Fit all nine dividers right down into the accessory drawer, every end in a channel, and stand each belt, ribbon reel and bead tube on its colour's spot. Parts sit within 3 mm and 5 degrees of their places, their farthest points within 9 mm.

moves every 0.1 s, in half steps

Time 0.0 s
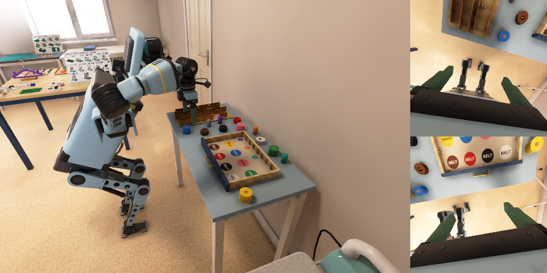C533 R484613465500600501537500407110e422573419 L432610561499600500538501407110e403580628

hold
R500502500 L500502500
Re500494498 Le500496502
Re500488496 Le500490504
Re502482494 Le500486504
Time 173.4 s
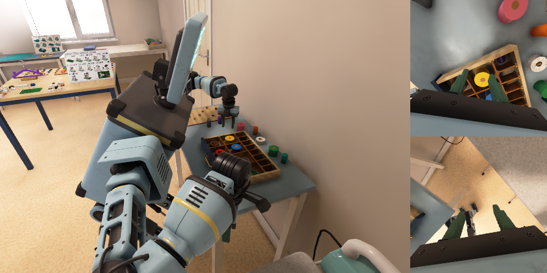C533 R516640345499600501476501403063e466603288 L532660522500600500594500465046e476608576

L484494606500496502500
L484500606502494500500
L484500606
L484500606502496500500
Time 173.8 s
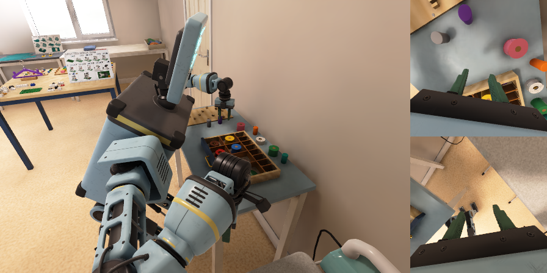C533 R516641345499600501476501403063e466603288 L528659545500600500595500468046e459609579

L484504604500494500500e446510501
L484508604e454512501
L484518596502496500500e464506501
L487530586502496500500e474502500
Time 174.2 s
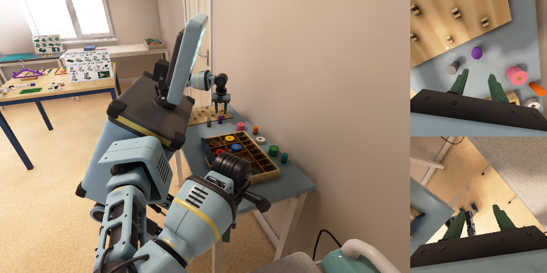C533 R517640345499600501476501403063e466603288 L525661567500600500596500471046e448611579

L493536556e486502500
L496534526e494502502
L498520508
L500508500
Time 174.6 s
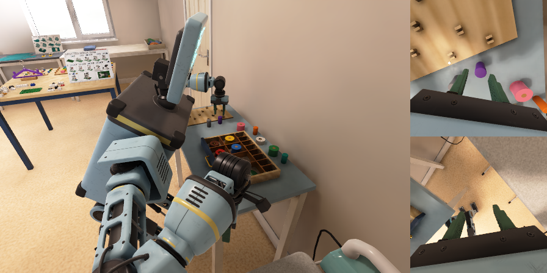C533 R517640345499600501476501403063e466603288 L523668575500600500596500472046e446611578

L500502498
hold
hold
L502504498
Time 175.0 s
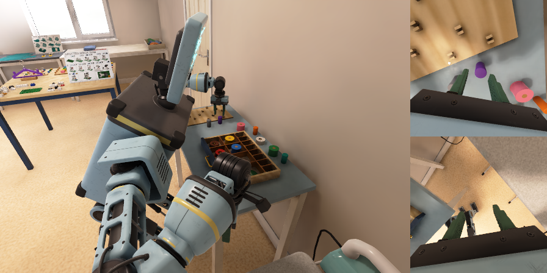C533 R516641345499600501476501403063e466603288 L523668575500600500596500472046e446611578

L504508496
L508512496
L508518496
L504524496
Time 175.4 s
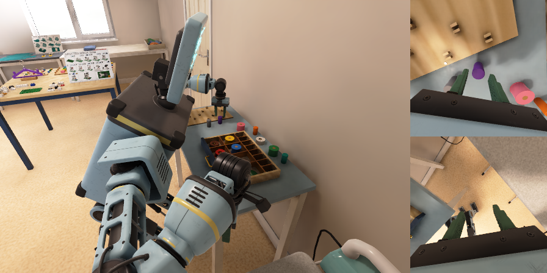C533 R517641345499600501476501403063e466603288 L525671574500600500596500472046e448611578

L500528498
L500528500
L502524502
L500516500
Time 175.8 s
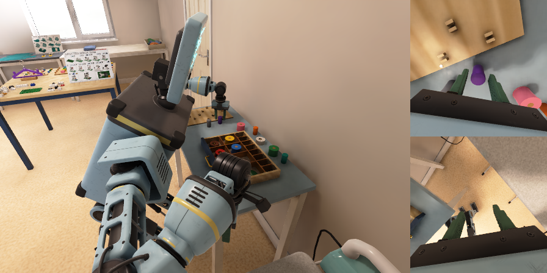C533 R517641345499600501476501403063e466603288 L525677574500600500596500472046e448611579

L500508500
hold
hold
L500500500500500500480
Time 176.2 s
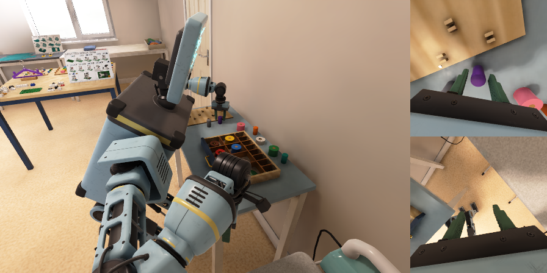C533 R517641345499600501476501403063e466603288 L525677574500600500596500472046e449611579

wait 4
L500500500500500500496
hold
hold
L500484500
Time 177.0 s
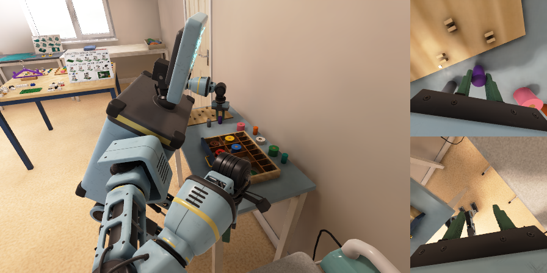C533 R517641345499600501476501403063e466603288 L525677574500600500596500472029e449611579

L500466500
L500444498
L500426496500498502500e500502502
L510426480500492502500e514504502
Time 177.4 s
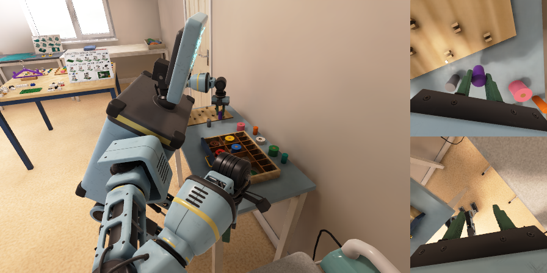C533 R516641345499600501476501403063e466603288 L525666574499600500596501473029e448610578

L521440458500486500500
L533460433500480500500
L541474417500476500500
L545488409500472500500
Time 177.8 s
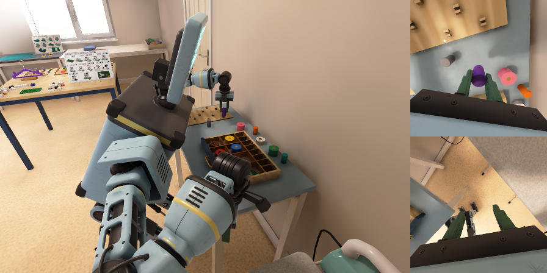C533 R516640345499600501476501403063e466603288 L531656561499600501599501487029e457610579

L545496407500472500500
L545498407500472500500
L547500407498470500500
L547502409498470500500
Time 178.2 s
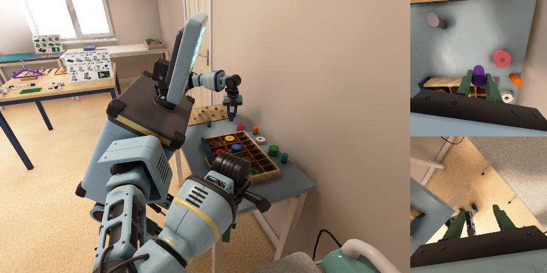C533 R517640345499600501476501403063e466603288 L541656541499600501600501508029e474608577

L545506411500472498500e580488477
L541514415500474498500e574486475
L537522425500476498500
L523528452498484500500
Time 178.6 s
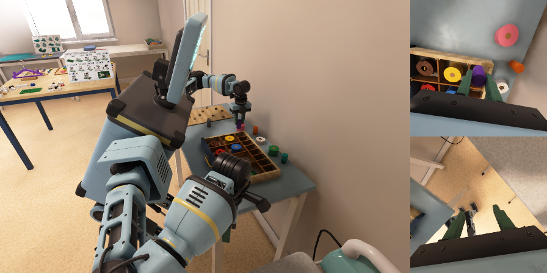C533 R516641345499600501476501403063e466603288 L550659523499600501596500527029e490606571

L512528478
L502520494500498500500
L500508500
L500502500
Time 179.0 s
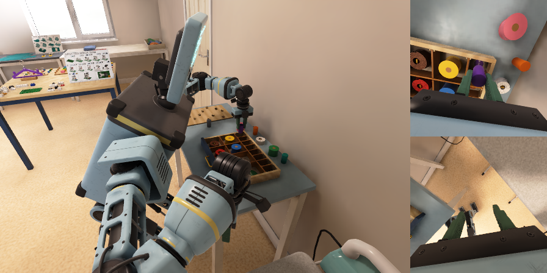C533 R516640345499600501477501403063e466603288 L551663520499600501595500531029e493607570

hold
hold
L500512500
L502526500498500500500
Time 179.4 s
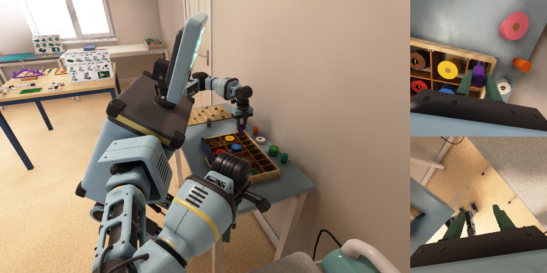C533 R516641345499600501476501403063e466603288 L552665520499600500595500530029e493607570

L502538502
L500544502
L500540500
L500532500
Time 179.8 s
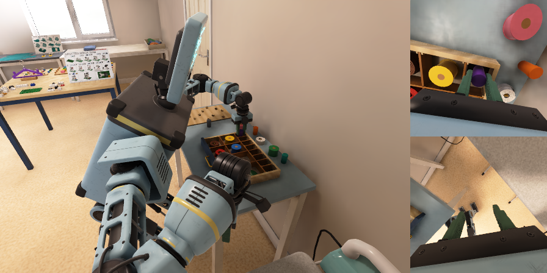C533 R516641345499600501476501403063e466603288 L552673520499600500595501530029e493610570

L500522500
L500514500500500500510
L500506500500500500507
hold
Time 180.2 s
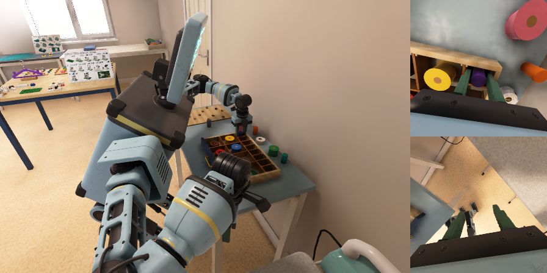C533 R516641345499600501476501403063e466603288 L552676520499600500595501531036e493611569

hold
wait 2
L500482500
L500464500
L500442504
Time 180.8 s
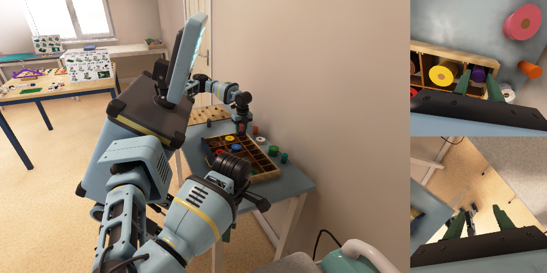C533 R517641345499600501476501403063e466603288 L552671520499600500595501531036e493610570

L502432514500502500534
L505448546500508500500e476482512
L511472580500514500500
L514490604500518500500
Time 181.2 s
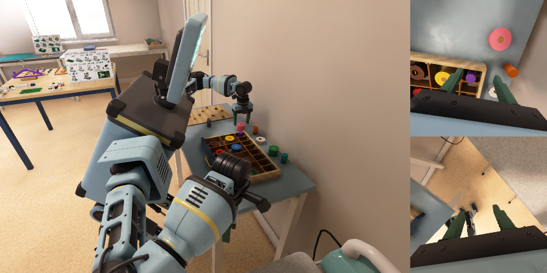C533 R516641345499600501476501403063e466603288 L553661532500600499597500524070e488607572

L514502608502520500500
L514520598502518500500
L511534582500514500500
L507542550500508500500
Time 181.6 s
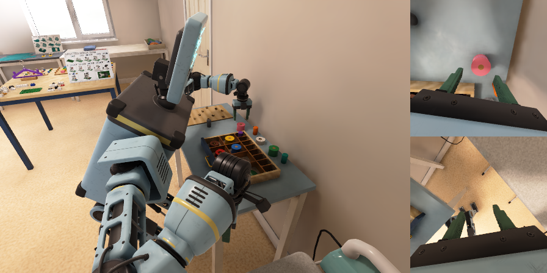C533 R516641345499600501476501403063e466603288 L556665550499600499599501513070e482609574

L502538518
L502524500
L500510498
hold
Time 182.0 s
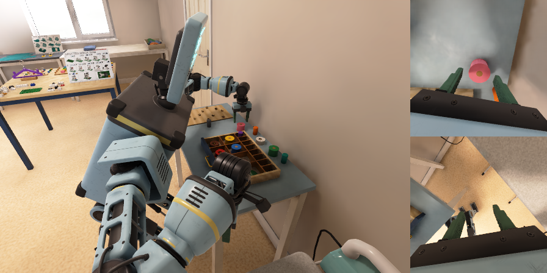C533 R517641345499600501476501403063e466603288 L556670553499600500599501511070e482610574

L500502500
hold
hold
L502508498
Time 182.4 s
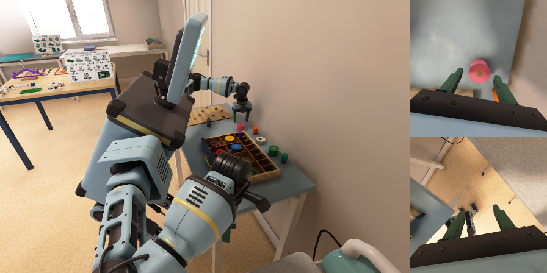C533 R517641345499600501476501403063e466603288 L556671553500600500599500511070e482610574

L504518498
L504528498502500500500
L504532496
L502528496
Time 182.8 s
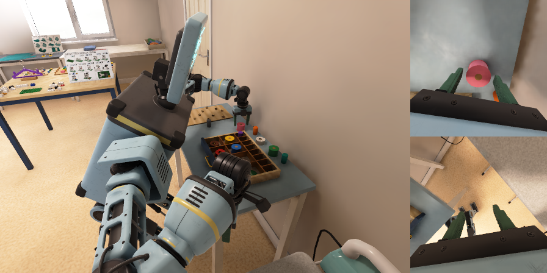C533 R517641345499600501476501403063e466603288 L557677552500600501599500511070e484611574

L500524500
L500514502
L500508500
hold
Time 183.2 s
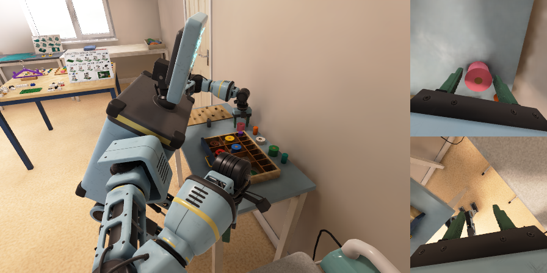C533 R517641345499600501476501403063e466603288 L557680552500600501599500511070e484612574

hold
L500500500500500500480
hold
hold
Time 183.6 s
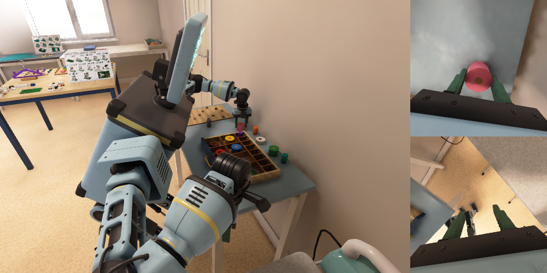C533 R517641345499600501476501403063e466603288 L557680552500600501599500511053e484612574

hold
hold
L500500500500500500496
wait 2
L500484500
L500462500e498486502
L500434500e496480502
